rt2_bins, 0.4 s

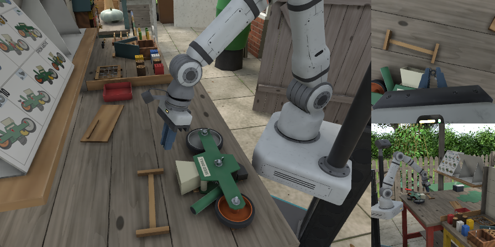R 377 413 110, 15 24 -96, 86 -51 1, 15. Base. Camera 51 865 568, 41 -71 -57, -87 -50 0

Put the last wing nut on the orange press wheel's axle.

0 53 145 129 127 128 103 255 128 128 128
